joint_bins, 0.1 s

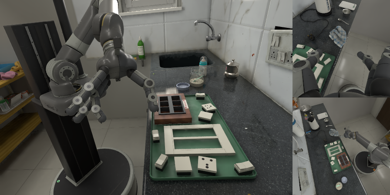R joints -79 46 -103 127 52 27 66, 596 -138 222, 58 -50 -64, -63 -77 3, 110, tips 0 -71 176, 30 125 157, 0 62 178, -30 125 157. Torso joints 685. Base. Camera 864 -397 444, -54 70 -46, 82 57 -9

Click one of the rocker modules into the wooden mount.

127 118 132 131 134 118 121 170 128 129 128 128 128 128 128 127 128 128 128 128 128 128 128 128
